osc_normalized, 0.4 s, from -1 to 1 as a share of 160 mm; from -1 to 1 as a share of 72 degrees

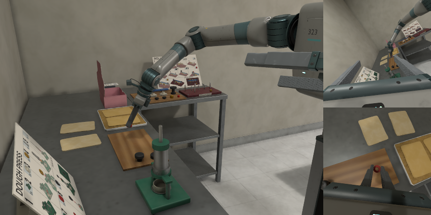R 605 -611 94, 39 -22 -90, -48 -88 1, 26. L 488 150 478, 28 -96 -7, -87 -22 -44, 128. Base. Camera 885 560 583, -34 -88 -33, -93 36 -1

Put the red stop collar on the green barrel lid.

[-0.150, 0.530, 0.239, 0.006, 0.002, 0.108, 0.99, 0.000, 0.000, 0.000, 0.000, 0.000, 0.000, -1.00, 0.000, 0.000, 0.000]
